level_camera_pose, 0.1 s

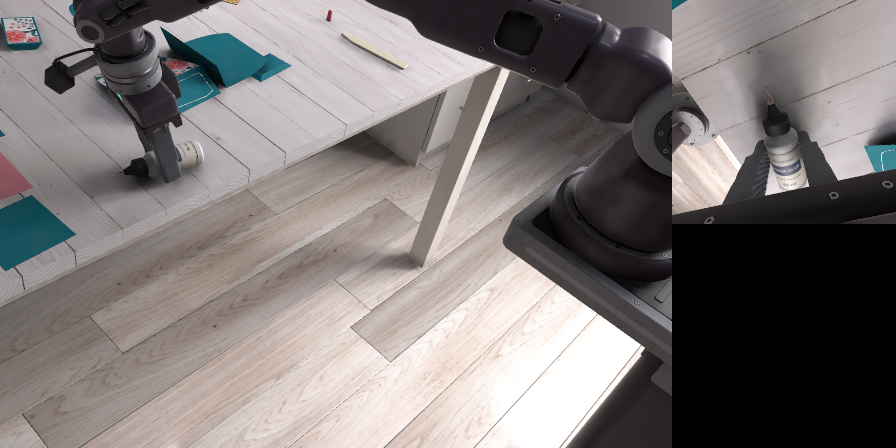R -123 597 723, 21 97 16, -60 0 80, 34. Camera 614, 13 67 73, 98 -18 0
R469649431521597516440500580034

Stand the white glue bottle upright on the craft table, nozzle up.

R469648431518597515440499580032
